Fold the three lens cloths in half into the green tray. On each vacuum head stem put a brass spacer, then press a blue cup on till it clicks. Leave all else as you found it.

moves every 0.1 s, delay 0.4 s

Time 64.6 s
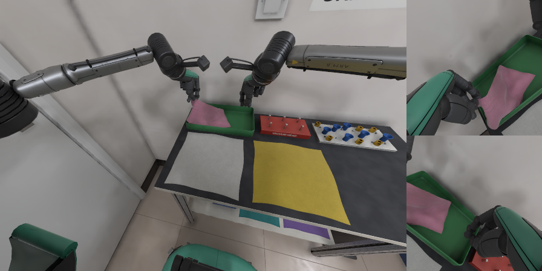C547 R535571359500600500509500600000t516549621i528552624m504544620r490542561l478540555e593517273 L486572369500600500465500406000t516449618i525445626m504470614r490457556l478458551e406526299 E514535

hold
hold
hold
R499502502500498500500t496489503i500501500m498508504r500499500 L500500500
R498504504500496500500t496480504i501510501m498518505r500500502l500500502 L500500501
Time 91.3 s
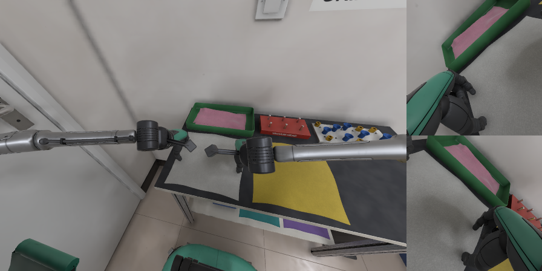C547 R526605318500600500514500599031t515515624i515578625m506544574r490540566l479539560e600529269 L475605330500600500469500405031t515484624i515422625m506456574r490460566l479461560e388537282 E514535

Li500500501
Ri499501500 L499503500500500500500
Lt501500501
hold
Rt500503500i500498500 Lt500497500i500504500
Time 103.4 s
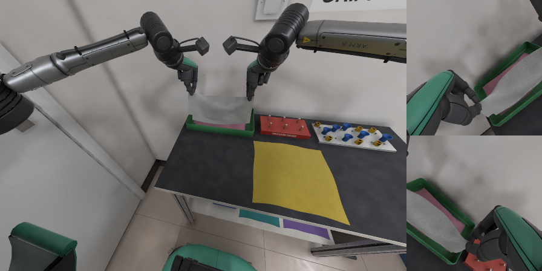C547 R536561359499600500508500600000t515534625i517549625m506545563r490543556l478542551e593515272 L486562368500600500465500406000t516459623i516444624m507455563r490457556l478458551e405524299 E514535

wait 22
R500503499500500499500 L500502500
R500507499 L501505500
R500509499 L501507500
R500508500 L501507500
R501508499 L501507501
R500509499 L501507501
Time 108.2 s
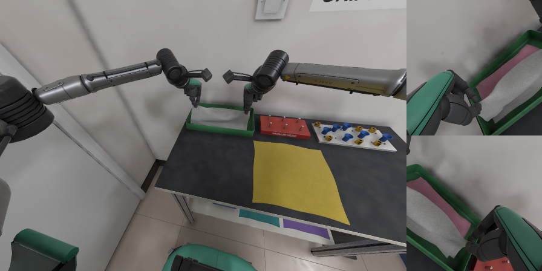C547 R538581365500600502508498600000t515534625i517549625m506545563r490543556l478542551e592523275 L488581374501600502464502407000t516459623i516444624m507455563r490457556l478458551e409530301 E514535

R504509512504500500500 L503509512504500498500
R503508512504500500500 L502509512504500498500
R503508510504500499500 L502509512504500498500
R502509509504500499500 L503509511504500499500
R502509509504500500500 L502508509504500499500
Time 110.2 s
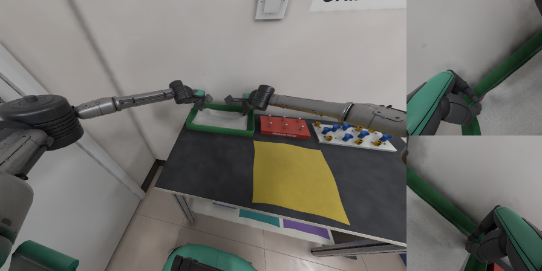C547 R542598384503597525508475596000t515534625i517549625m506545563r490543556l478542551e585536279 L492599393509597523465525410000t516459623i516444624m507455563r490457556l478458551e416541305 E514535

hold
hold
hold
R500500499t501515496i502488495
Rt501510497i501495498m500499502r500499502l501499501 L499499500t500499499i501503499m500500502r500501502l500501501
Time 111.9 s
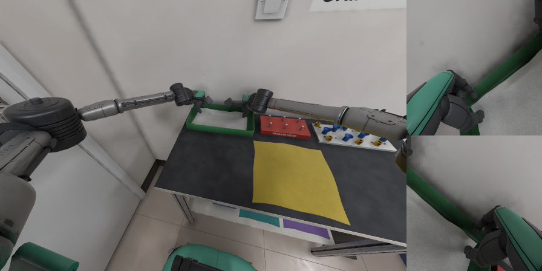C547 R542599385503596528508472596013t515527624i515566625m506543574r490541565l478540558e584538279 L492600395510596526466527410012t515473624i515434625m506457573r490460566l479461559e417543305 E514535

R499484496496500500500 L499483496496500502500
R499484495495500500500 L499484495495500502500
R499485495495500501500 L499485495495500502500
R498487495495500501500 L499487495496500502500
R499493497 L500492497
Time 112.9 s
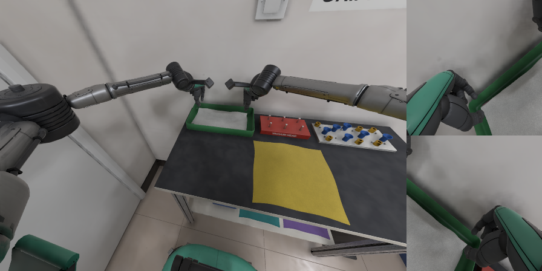C547 R542588382501599516509484598013t515527624i515566625m506543574r490540566l479539560e585530279 L492588391505599515465516408013t515473624i515434625m506457574r490460566l479461559e417536305 E514535

hold
R500499499
hold
hold
hold
R500498494499500500500 L500497494499499501500
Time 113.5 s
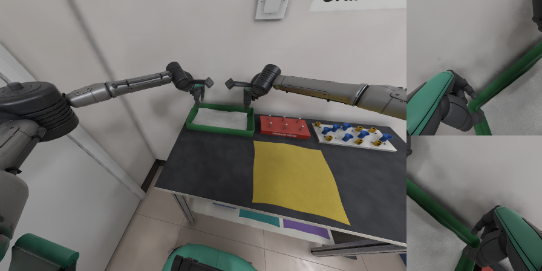C547 R542587382501599516509484598013t515527624i515566625m506543574r490540566l479539560e585530279 L492588391506599515465516408013t515473624i515434625m506457574r490460566l479461559e417535305 E514535

R501496488497500500500 L500496489498499501500
R503494485497501500500 L500494487497499501500
R503494484497501500500 L501495486496499501500
R503495484496501501500e510491494 L502495485496499501500
R504495483496501501500t500496500i500504500 L502495485497499501500t500504500i500497500
R504495482496501500500t500491500i500509500 L502494484497499501500t500509500i500491500
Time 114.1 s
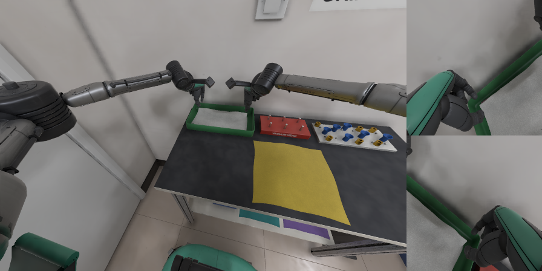C547 R542586379501599513509487599013t515527624i515566625m506543574r490540566l479539560e586529278 L492587389505599513466514407013t515473624i515434625m506457574r490460566l479461559e416534305 E514535

R505494480496501500500t500489500i500511500 L502494483496499501500t500511500i499489500
R505495479495501501500 L503495481496499502500
R507495478496501501500 L505495480496499502500
R508495477496501500500 L506495479496499501500t500502500i500499500e499493499
R509496475496501500500 L507496478497499501500
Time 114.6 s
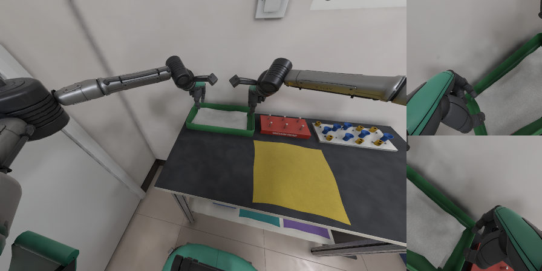C547 R544584369501600507511492599022t515521624i515573625m506544575r490540566l479539560e592525274 L492584380503600507467508406021t515478624i516428625m506457574r490460566l479461559e414533304 E514535

R511496474 L508496477498499501500
R512498473 L509499475
R515499473499500500500 L511499475
R516501472 L514500474499500500500
R518501470 L517501472
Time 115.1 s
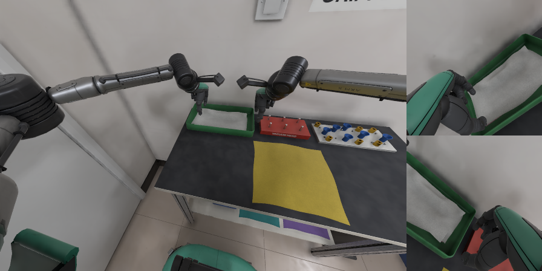C547 R548582357500600501513499599030t515516624i515578625m506544575r490540566l479539560e600522269 L495583370501600501469501405030t515485624i515422625m506457574r490460566l479461559e413531304 E514535

R520502469 L519502471
R523502469 L521503470e511497505
R524503469 L523504470
R524504469 L525504470
R525505469 L526505470
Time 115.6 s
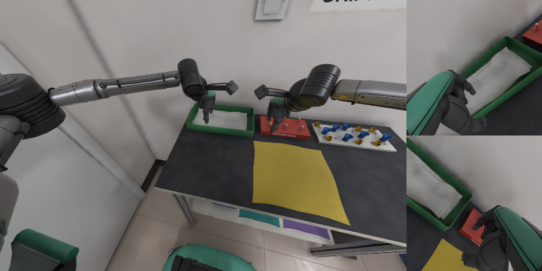C547 R556582344500600500513500599030t515516624i515578625m506544575r490540566l479539560e611522257 L501583357500600500470500405030t515485624i515422625m506457574r490460566l479461559e413531304 E514535

R525506471 L526505471
R525506473 L526506472
R524506474 L526506474e526500507
R524506476 L526506476
R523506478 L525505479
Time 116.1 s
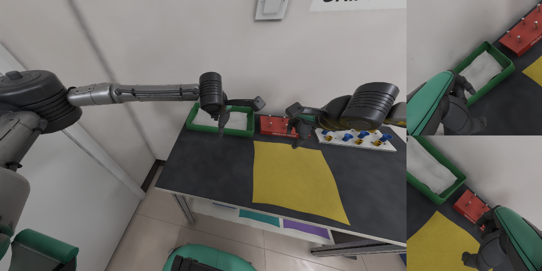C547 R568584328500600501513499599030t515516624i515578625m506544575r490540566l479539560e621524239 L513585342500600500470500405030t515485624i515422625m506457574r490460566l479461559e421531307 E514535

R522506480 L524506481
R522507481 L524507481
R522508482 L523508482
R521509484 L523509483e526503501
R519510485 L521510485
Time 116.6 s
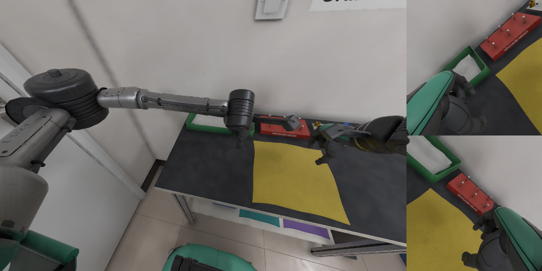C547 R582587314500600500513499599030t515516624i515578625m506544575r490540566l479539560e626529220 L528588328500600500470500405030t515485624i515422625m506457574r490460566l479461559e434532311 E514535

R516511488 L518510488
R513511490 L515510490
R508510494 L511511493
R505510496 L508511495
R502512497 L506512497
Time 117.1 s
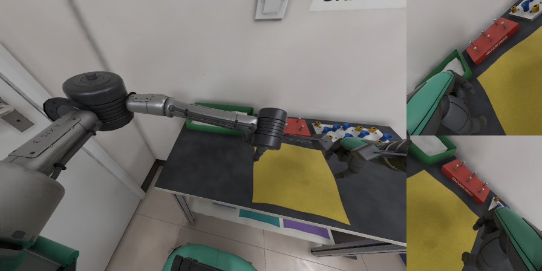C547 R593592306500600500513500599030t515516624i515578625m506544575r490540566l479539560e626532205 L540593319500600500470500405030t515485624i515422625m506457574r490460566l479461559e447534311 E514535

R501514498 L504514498
R500515499 L503515499
R500514499 L502514499
R500508499 L501509499e503501499
R500503499
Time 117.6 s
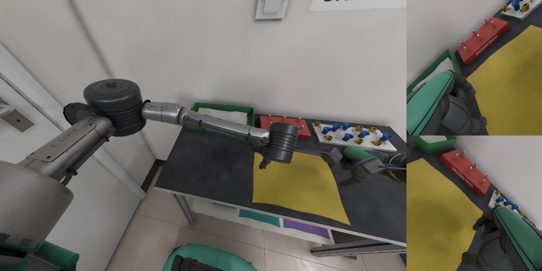C547 R596598303500600500513500599030t515516624i515578625m506544575r490540566l479539560e626533201 L545599316500600499469499405030t515485624i515422625m506457574r490460566l479461559e454538311 E514535

hold
hold
R500500501
R499503501 L500503500
R499506501 L500506500
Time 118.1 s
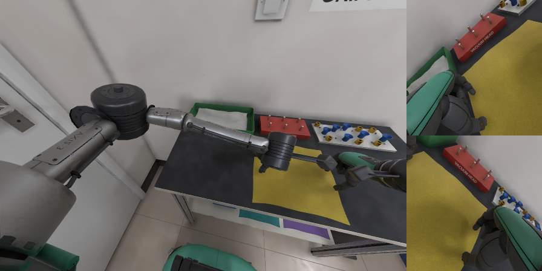C547 R597603303500600500513500599030t515516624i515578625m506544575r490540566l479539560e626534202 L546604316500600500469500405030t515485624i515422625m506457574r490460566l479461559e456540310 E514535

R499506501 L500507500
R500504501 L499504500501500500500
L499503500
R500503499499501500500 L500504500
hold
Ri500501501
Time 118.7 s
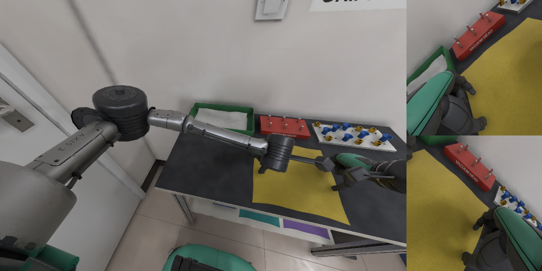C547 R596605303500600500513500599030t515516624i515578625m506544575r490540566l479539560e626534203 L546606316500600500469500405030t515485624i515422625m506457574r490460566l479461559e456541310 E514535

L499503500
Rt501500501i501502501
Li500499501
Rt500503500i500497500 L500503501t500497500i500502500
R500503500t500505500i500495500 Lt500495500i500505500
Rt500505500i500494500 Li500505500
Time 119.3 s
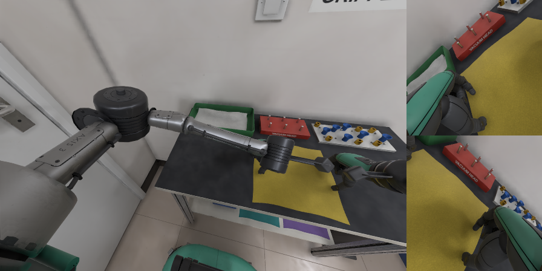C547 R597605304501600501514499599030t515515624i515577626m506544575r490540566l479539560e626534204 L546606316500600500469500405030t515484624i515422625m506457574r490460566l479461559e456542310 E514535

Rt500505500i500494500 Li500505500
R500503499t500505500i500493500 L499502500t500499500i500506500
Rt500505499i500492499
Rt500506499i500491499 Li500506500
R500503498i501491499 L499503500i500507500
Rt500503500 Li500507499
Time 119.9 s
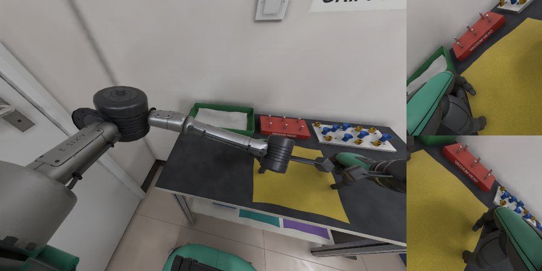C547 R597605304500600501514499599026t515519625i515576626m506544575r490540566l479539560e626534204 L546606317500600500469501405029t515484624i515423626m506457574r490460566l479461559e456542310 E514535

Rt500503500 L499503500499500501500i500509499
Ri500493499 Lt500495500i501507499
Rt500503500 Lt501491499i502510498m500499498r500500498l500499498
R500504498t500503500 Lt501488498i502513497m501500497r500500497l501500497
Ri501493500 Lm501500497r500500497l501500497
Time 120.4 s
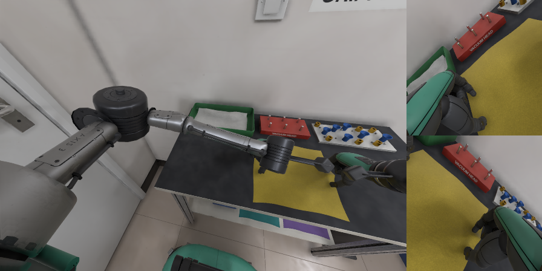C547 R596605304501600501514499599017t515525624i515572626m506543574r490540566l479539560e626534204 L546606317501600501469501405028t515484624i514426626m506457574r490460566l479461559e456541310 E514535

R500503498t500503500 Lt500490499i500506499m500500497r500500497l501500497
Rt500504500i501492499 Lt501492499i500503500m500500497r500500497
R500500501500500500500i501490499 L500500501500500500500t501492499i500503500m500500497r500500497l500500498
Rt500503500 Lt501491499i500504500m500500497r500500497l500500498
R500500500t500503500i501493500 Lt500493499i500504499m500500497l500499498
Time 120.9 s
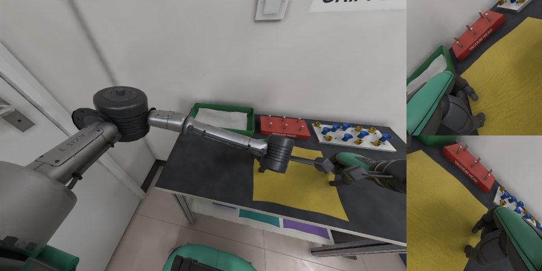C547 R597605304501600501514499599013t515529624i514571626m506543574r490540566l479539560e626534204 L546606316500600500469500405014t515477623i517439623m507457571r490460563l479461556e456542310 E514535

Rt500503500i501494500 Lt500495499i500504499m500500497r500499498l500499498
Rt500504500i501494500 L500500499t500495499i501504499m500499498r500499498
Rt500504500i501493500 Li500503500m500499498l500499499
Rt500504500i501494500 Li500502500m500499499r499499499l500499499
Rt500505500i501493499 Lt499504502i499493503m499500511r500500509l500501508
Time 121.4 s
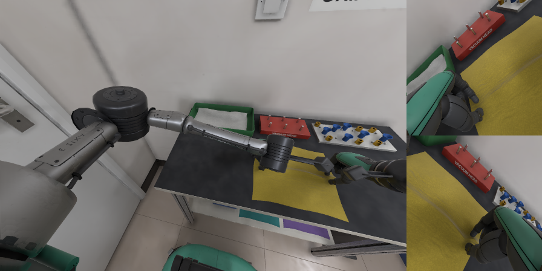C547 R596605304501600501514499599004t515533624i516561626m506544575r490540566l479539560e626534203 L546606316500600500469500405003t516468623i516445623m507457565r490460559l479460553e456542310 E514535

Rt500505500i501493498 Lt499502503i499496503r500501509
Rt500506500
Rt500508499i500498499 Lt500497501i500501501m500500502
Rt501506498i501494498m500500499r500500499 Lt500495500i500503501
Rt501510496i502489496m500500497r500500497l500501498 Lt500494500
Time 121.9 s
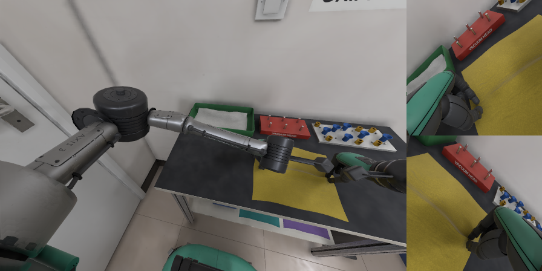C547 R596605304501600501514499599000t515538625i517553626m506544575r490540566l479539560e626534203 L546606316500600500469500405000t516466623i517445624m506457570r490460562l479460556e456542310 E514535

Rt501513495i502484495l501500497 Lt500494500i501505499
Rm500500497r500500497l501501497 Lt500495500i501506498
Rm500500497r500500497l501501497 Lt500493500
R500500500m500500497r500500497 L500501501t500493499
R500499500m500500497r500500497l500500498 Lt500492499
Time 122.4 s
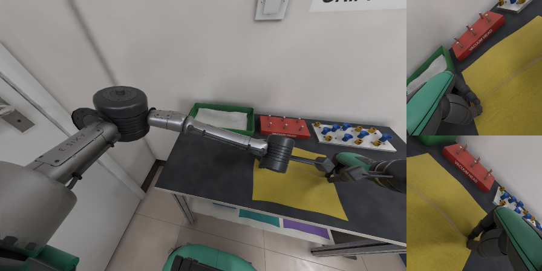C547 R596605304501600501514499599000t515539625i517553626m506544573r490541565l478539558e626534203 L546606316500600500469500405000t515462625i516448626m506457574r490460566l478461560e456541310 E514535

Rm500500497r500500497l500500498 L499500500t500493499i501502500
R500498500499500500500m500500497l500500498 L499499500t500503498i499494500
R500497501m500500497r500501497l500501498 Lt500511497i499489500
R500496501m500500497l500501498 L500498500t500519495i498483500
R500497500m500501498 L500498500t500519499i499483500
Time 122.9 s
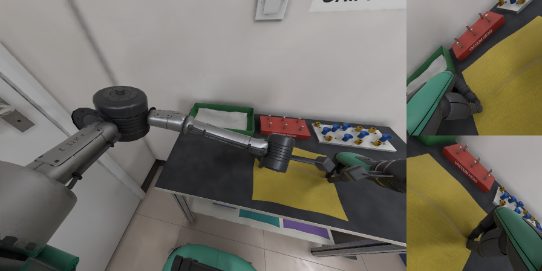C547 R596604304501600501514499599000t515538625i516552626m506544568r490540560l479540554e626534204 L546606316500600500469500405000t515460626i517448626m506457574r490460566l478461560e456541310 E514535

R500497499500500501500m500501498r499501499l500501499 L500498500t500518501i499483500
R500497500 Li500488500
R500496500r499501499 L500499499
R499497500r500501499 L500499499i500498499
R499497500 Lt500501500
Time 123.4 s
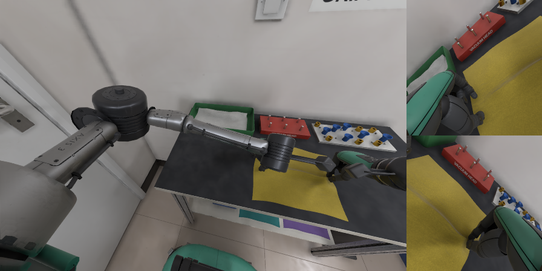C547 R596603304500600500514500599000t515538625i516552626m506544564r490541557l478541551e626534204 L546605316500600500469500405020t515478623i515429626m506457574r490460566l478461560e456541310 E514535

hold
R500498500
R500498500
hold
hold
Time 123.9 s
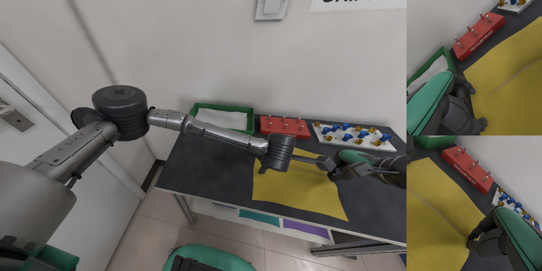C547 R596602304500600500514500599000t514539625i516552626m506545563r490543556l478542551e626533203 L546605316500600500469500405033t515487624i515420625m506457574r490460566l478461560e456541310 E514535

R499500500
hold
hold
hold
hold
hold
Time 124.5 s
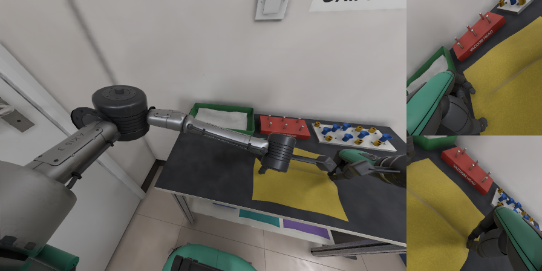C547 R596601304500600500514500599000t514539625i516552626m506545563r490543556l478542551e626533203 L546605316500600500469500405034t515487624i515420625m506457574r490460566l478461560e456541310 E514535

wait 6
Ri502487495
R500500500t502506497i501496498m500500503r500499502l500499501 L500499499
R500501500t501490499i499512500m500499506r500498506l501499502
Rt501480500i498522500m500499510l501498507
R500501499t501479500i499523500l500498505
R500502499500499499500m500500505r500500502
Rr500500502l500500502
R500501500r500500502
R500501499r500500502l501500502
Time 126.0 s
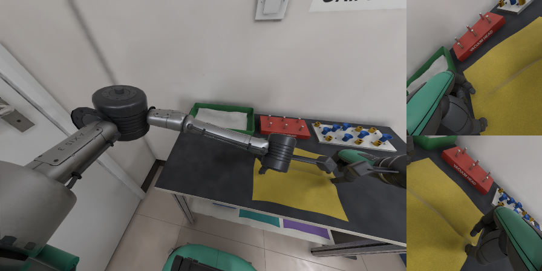C547 R596602304500600500514500599008t515530624i516562626m506544569r490541561l479540554e626533203 L546605316500600500469500405034t515487624i515420625m506457574r490460566l478461560e456541310 E514535

R500502499r500500502
Rr500500502
R500501499
hold
R499500498 L499500500
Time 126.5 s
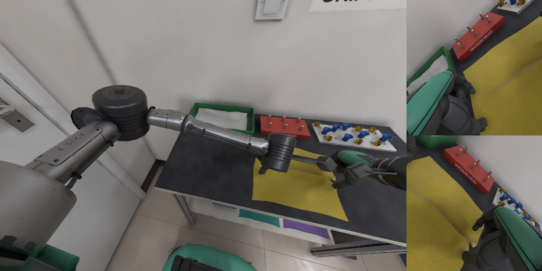C547 R596603304501600500513500599028t515517624i515577625m506544574r490541564l479539559e626533203 L546605316500600500469500405034t515487624i515420625m506457574r490460566l478461560e456541310 E514535

R499500499
hold
hold
hold
L500500500
